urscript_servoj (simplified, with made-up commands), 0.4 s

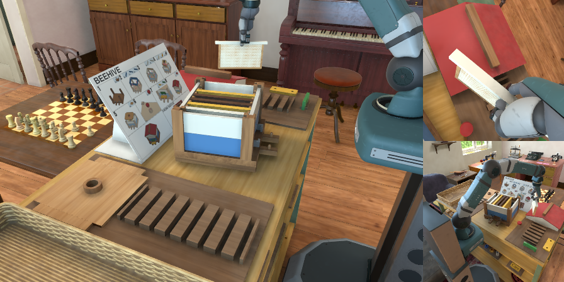R joints 23 33 75 72 43, 582 -183 273, -25 55 -80, 33 -73 -60, 0, tips 24 76 97, 23 121 117, 5 40 64. Torso joints 634. Base. Camera 192 964 611, 35 -77 -53, -91 -42 0
servoj([0.3978, 0.5802, 1.3018, 1.2585, 0.7428])
rq_move(255)
set_thumb([0.024, 0.076, 0.097])
set_index([0.023, 0.121, 0.117])
set_middle([0.005, 0.040, 0.064])
set_torso([0.634])
set_base([0.000, 0.000, 0.0000])

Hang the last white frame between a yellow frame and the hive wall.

servoj([0.3897, 0.5727, 1.3023, 1.2659, 0.4419])
set_thumb([0.025, 0.079, 0.094])
set_index([0.022, 0.116, 0.119])
set_middle([0.005, 0.040, 0.063])
set_base([0.000, 0.000, 0.0001])
